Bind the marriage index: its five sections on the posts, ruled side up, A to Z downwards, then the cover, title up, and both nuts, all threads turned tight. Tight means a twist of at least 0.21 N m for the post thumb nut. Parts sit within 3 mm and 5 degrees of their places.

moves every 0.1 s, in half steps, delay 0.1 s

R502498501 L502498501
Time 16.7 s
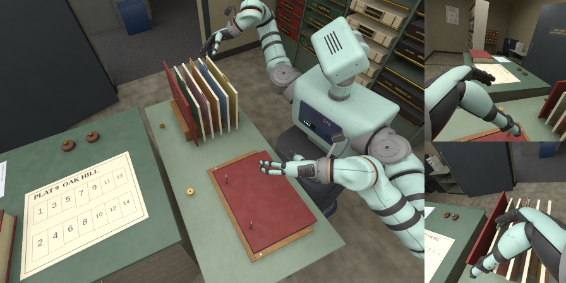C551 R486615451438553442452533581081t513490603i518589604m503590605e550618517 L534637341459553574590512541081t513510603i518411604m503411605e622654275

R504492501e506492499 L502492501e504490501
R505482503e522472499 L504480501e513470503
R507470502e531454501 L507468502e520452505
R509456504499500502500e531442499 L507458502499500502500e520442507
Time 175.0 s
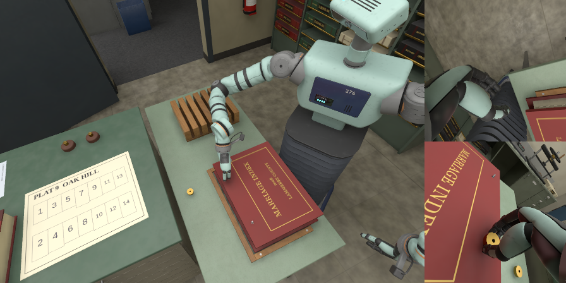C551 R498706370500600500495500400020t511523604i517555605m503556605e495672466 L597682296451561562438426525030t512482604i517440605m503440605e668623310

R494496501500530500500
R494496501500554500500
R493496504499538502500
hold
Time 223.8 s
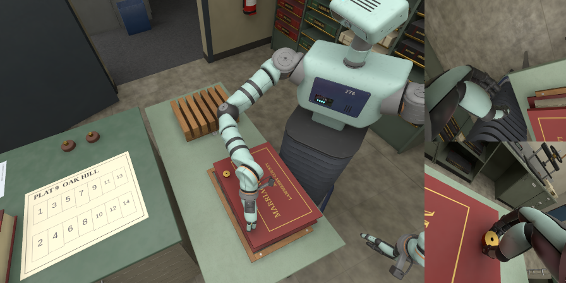C551 R516706320500600500482500402021t511522604i517556605m504555605e503662416 L597682296451561562438426525030t512482604i517440605m503440605e668623311

Rt507524491i500484494m500493497
Rt507526490i500482494m500492497
R501496504500506500500t508526490
R503496503500530500500i498482493
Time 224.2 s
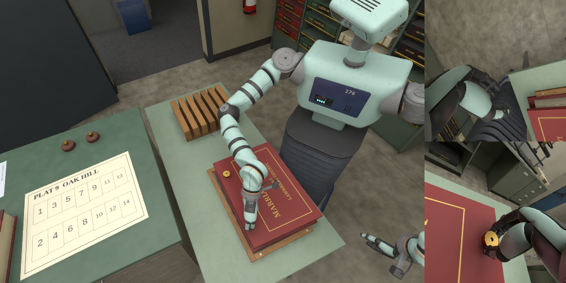C551 R516706320500600500474500403021t510522604i518556605m504555604e503662415 L597682296451561562438426525030t512482604i517440605m503440605e668623311

R504496501500550500500
R504496501500536500500
hold
Rt510526490
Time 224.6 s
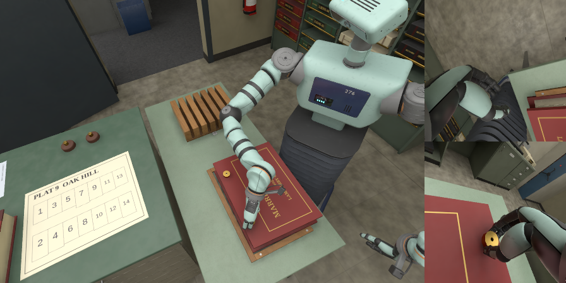C551 R517706320500600500451500413020t509523604i517556605m504555604e505663413 L597682296451561562438426525030t512482604i517440605m503440605e668623311

R501496504500502500500
hold
hold
R504496501500528500500
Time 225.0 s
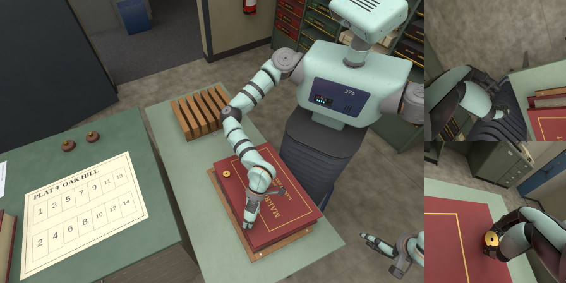C551 R517706320500600500450500413020t509523604i517556605m504555604e505663412 L597682296451561562438426525030t512482604i517440605m503440605e669623311

R504496501500554500500e525498467
R504496501500540500500t511527489
hold
hold
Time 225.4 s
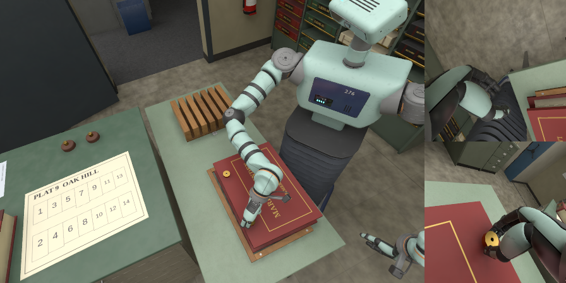C551 R517706320500600500430500428020t508523604i517556605m504555604e508663409 L597682296451561562438426525030t512482604i517440605m503440605e669623311

hold
R504496501500530500500
R506496500500554500500
R506496500500540500500t513527489
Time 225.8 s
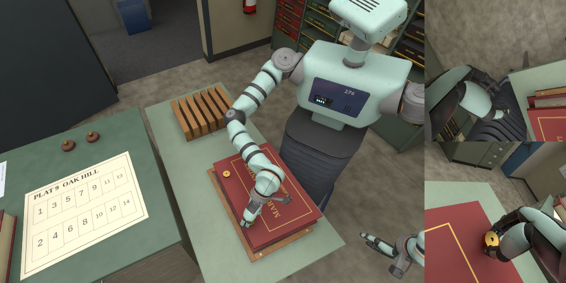C551 R517706320500600500423500436020t509523604i517556605m504555604e510663407 L597682296451562562438426525030t512482604i517440605m503440605e669623311

hold
hold
hold
R504496501500530500500
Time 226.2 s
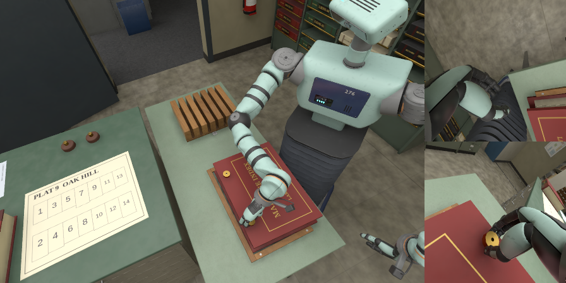C551 R517706320500600500414500449020t508523604i517556605m504556605e513663404 L597682296451561562438426525030t512482604i517440605m503440605e669623311

R502496501500554500500t515527489
R504496501500540500500
hold
hold
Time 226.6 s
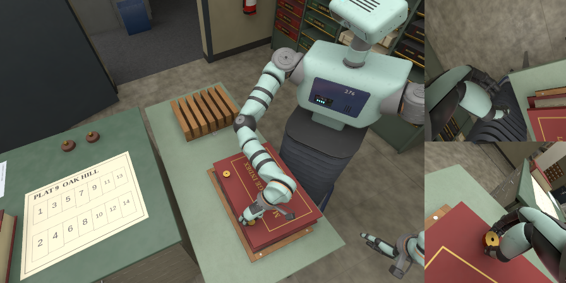C551 R517706320500600500404500472021t508523604i517556605m504556605e518664399 L597682296451561562438426525030t512482604i517440605m503440605e669623311

hold
R502496501500536500500t516527488
R502496500500564500500
R502496500500544500500
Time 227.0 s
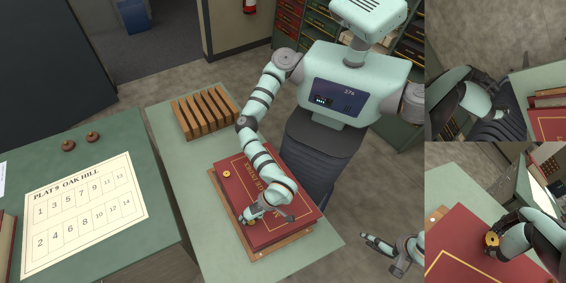C551 R517706320500600500401500484021t508523604i517556605m504556605e521663397 L597682296451562562438426525030t512482604i517440605m503440605e669623311

R502496501500516500500
Rt518528488m499490496
hold
R501496504500500500500
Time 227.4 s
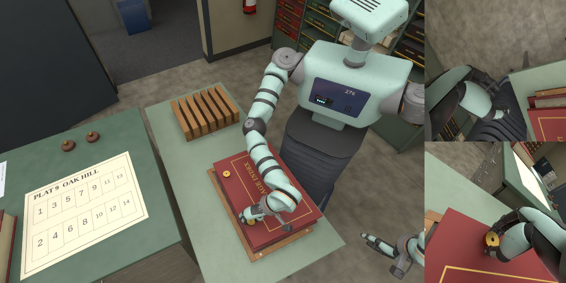C551 R517706320500600500400500502021t508523604i518556605m504556605e526663394 L597682296451561562438426525030t512482604i517440605m503440605e668623311

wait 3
Rt515524491i499485495m501493498
Rt507510498i499493498m500497499
Rt500499500i500501500m500501500
Rt500499500
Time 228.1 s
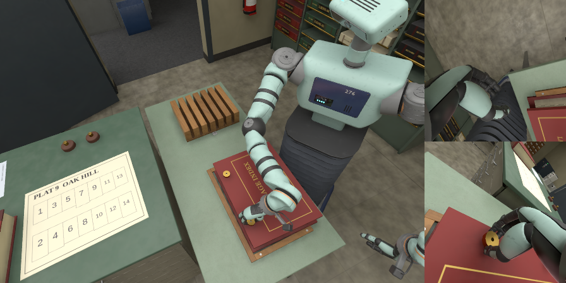C551 R517706320500600500400500501021t509522604i518556605m502556605e526663394 L597682296451561562438426525030t512482604i517440605m503440605e669623311

Rt501498500i500502500m500502500
Rt502498500i500502500m500502500
Rt502495500i500504500m500504500
Rt503495500i500506500m501505500
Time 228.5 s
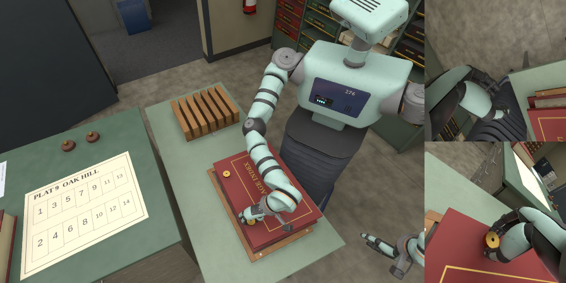C551 R517706320500600500400500502027t508520604i518559605m502558605e526663394 L597682296451561562438426525030t512482604i517440605m503440605e669623311

Rt503497500i500504500m501503500
Rt503499501i500501500
hold
hold
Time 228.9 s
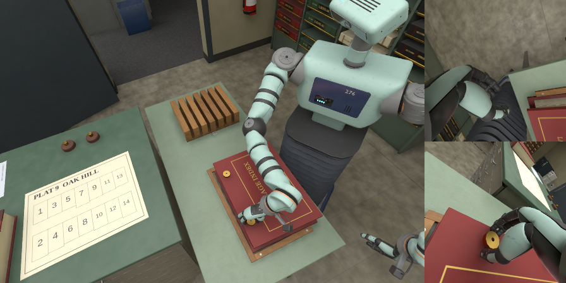C551 R517706320500600500400500502035t512515604i518563605m503562605e526663394 L597682296451561562438426525030t512482604i517440605m503440605e669623311

R501496504500464500500t501498500i500502500m501502500
R500496502500426500500
R499498504498412500500
R500496506498410499500m500501500
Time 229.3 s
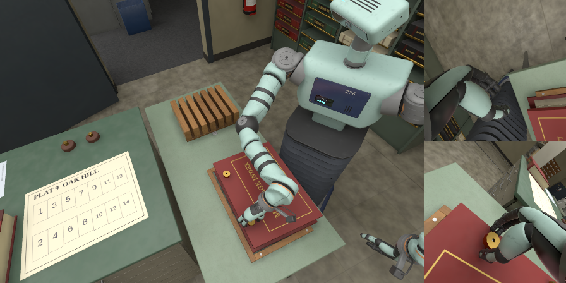C551 R517706320500600500406500467038t513514604i518564605m504564605e520664399 L597682296451561562438426525030t512482604i517440605m503440605e669623311

R500496506500408498500e441490554
R499498504500408500500
R499496504500408498500
R499496504500408498500
